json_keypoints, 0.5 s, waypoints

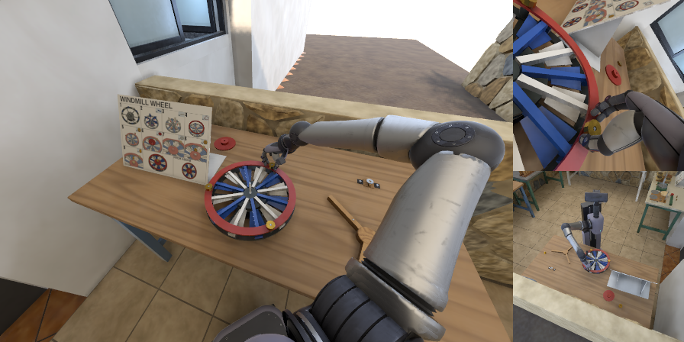R 526 -291 88, -2 0 -100, 95 32 -2, 30, tips 13 18 104, 20 61 105, 5 61 105, -8 34 55. Base. Head -26 46. Camera 123 -38 541, 63 -30 -72, -43 -90 0
{"arm": {"points": [528.4, -290.7, 207.8, 502.2, -299.3, 88.3, 550.0, -283.1, 87.3], "thumb": [12.7, 17.8, 104.4], "index": [19.7, 60.9, 105.3], "middle": [5.0, 60.9, 105.2], "ring": [-8.2, 33.7, 55.3]}, "base": [0.0, 0.0, 0.000], "head": [-0.448, 0.798]}

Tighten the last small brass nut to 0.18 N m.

{"arm": {"points": [525.5, -294.8, 208.9, 522.7, -320.4, 89.0, 525.9, -270.0, 88.8], "thumb": [12.7, 17.3, 104.4], "index": [19.8, 61.4, 105.3], "ring": [-8.2, 33.9, 55.1]}, "base": [0.0, 0.0, -0.001], "head": [-0.447, 0.798]}
